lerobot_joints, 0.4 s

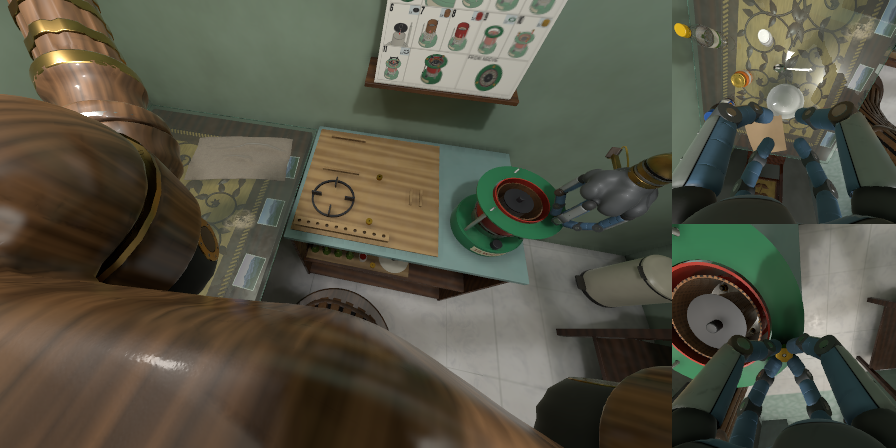R joints 73 105 -107 111 99 -69 165, 592 -468 991, 0 0 -100, -67 -74 0, 18, tips 0 -19 179, 19 -1 178, 1 19 178, -18 1 178. L joints 42 109 78 116 -112 -91 -2, -8 731 1211, 0 1 -100, 93 -37 0, 50, tips 0 35 179, 35 0 178, 0 -34 179, -35 0 179. Torso joints 334. Base. Camera 91 23 1556, 39 16 -91, 37 -93 0
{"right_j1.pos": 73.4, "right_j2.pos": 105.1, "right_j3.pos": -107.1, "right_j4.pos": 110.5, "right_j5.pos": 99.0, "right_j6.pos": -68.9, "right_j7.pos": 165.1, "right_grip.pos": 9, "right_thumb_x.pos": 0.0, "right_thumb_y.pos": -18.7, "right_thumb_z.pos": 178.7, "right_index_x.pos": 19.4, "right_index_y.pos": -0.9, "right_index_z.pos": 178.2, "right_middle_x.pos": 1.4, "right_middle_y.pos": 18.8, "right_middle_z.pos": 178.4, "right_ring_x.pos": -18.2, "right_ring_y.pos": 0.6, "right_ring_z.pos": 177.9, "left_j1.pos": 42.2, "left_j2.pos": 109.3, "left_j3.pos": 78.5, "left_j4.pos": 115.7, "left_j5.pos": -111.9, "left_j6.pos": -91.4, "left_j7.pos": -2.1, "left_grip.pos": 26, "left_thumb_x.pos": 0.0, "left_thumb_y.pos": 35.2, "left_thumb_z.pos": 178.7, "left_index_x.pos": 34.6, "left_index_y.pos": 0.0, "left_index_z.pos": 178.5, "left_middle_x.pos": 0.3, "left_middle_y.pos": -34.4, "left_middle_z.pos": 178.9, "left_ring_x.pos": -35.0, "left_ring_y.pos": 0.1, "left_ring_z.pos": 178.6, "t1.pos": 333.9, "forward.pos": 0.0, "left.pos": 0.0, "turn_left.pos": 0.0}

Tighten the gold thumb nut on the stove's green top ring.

{"right_j1.pos": 73.8, "right_j2.pos": 104.6, "right_j3.pos": -105.9, "right_j4.pos": 110.5, "right_j5.pos": 98.9, "right_j6.pos": -70.3, "right_j7.pos": 155.2, "right_grip.pos": 10, "right_thumb_x.pos": 0.0, "right_thumb_y.pos": -19.8, "right_thumb_z.pos": 178.7, "right_index_x.pos": 20.5, "right_index_y.pos": -0.4, "right_index_z.pos": 178.4, "right_middle_x.pos": 1.9, "right_middle_y.pos": 20.0, "right_middle_z.pos": 178.7, "right_ring_x.pos": -19.6, "right_ring_y.pos": 0.2, "right_ring_z.pos": 178.2, "left_j1.pos": 42.3, "left_j2.pos": 109.4, "left_j3.pos": 78.5, "left_j4.pos": 115.7, "left_j5.pos": -111.9, "left_j6.pos": -91.4, "left_j7.pos": -2.1, "left_grip.pos": 26, "left_thumb_x.pos": 0.0, "left_thumb_y.pos": 35.2, "left_thumb_z.pos": 178.7, "left_index_x.pos": 34.9, "left_index_y.pos": 0.0, "left_index_z.pos": 178.6, "left_middle_x.pos": 0.3, "left_middle_y.pos": -34.6, "left_middle_z.pos": 179.0, "left_ring_x.pos": -34.4, "left_ring_y.pos": 0.6, "left_ring_z.pos": 179.1, "t1.pos": 334.0, "forward.pos": 0.0, "left.pos": -0.1, "turn_left.pos": 0.0}
